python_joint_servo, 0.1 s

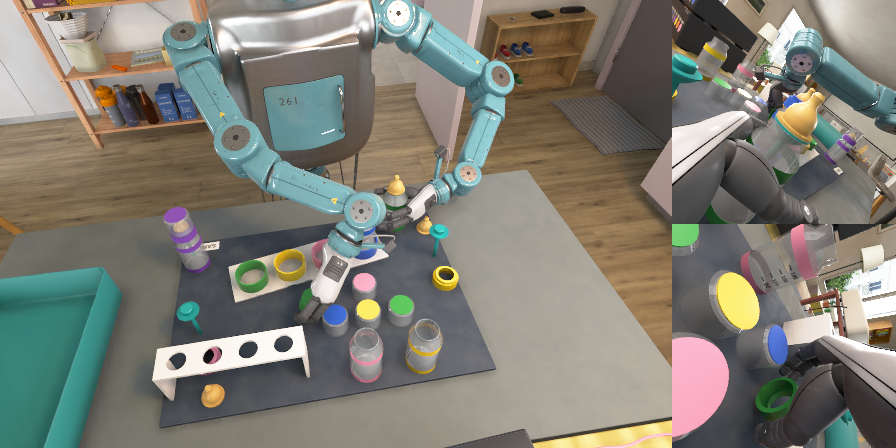R joints 79 -9 -80 42 25 -103 69, 600 -101 37, -26 -42 -87, 85 -53 0, 66, tips 15 6 124, 21 87 125, 4 87 125. L joints 43 56 -67 98 162 -38 -31, 406 101 69, -44 -89 -15, -90 44 0, 77, tips 16 0 124, 21 -93 125, 4 -93 125. Torso joints 258. Base. Camera 1061 -136 734, -68 14 -72, 25 97 -5
right.servo_j([1.381, -0.149, -1.395, 0.729, 0.430, -1.796, 1.211])
right.gripper.move(0.066)
right.move_thumb(0.015, 0.006, 0.124)
right.move_index(0.021, 0.087, 0.125)
right.move_middle(0.004, 0.087, 0.125)
left.servo_j([0.742, 0.971, -1.170, 1.705, 2.820, -0.665, -0.535])
left.gripper.move(0.077)
left.move_thumb(0.016, 0.000, 0.124)
left.move_index(0.021, -0.093, 0.125)
left.move_middle(0.004, -0.093, 0.125)
torso.move(0.258)
base.move(0.000, 0.000, 0.000)

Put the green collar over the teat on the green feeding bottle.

right.servo_j([1.367, 0.007, -1.397, 1.006, 0.483, -1.798, 1.360])
right.move_thumb(0.015, 0.007, 0.124)
left.servo_j([0.740, 0.968, -1.170, 1.701, 2.820, -0.667, -0.537])
left.gripper.move(0.078)
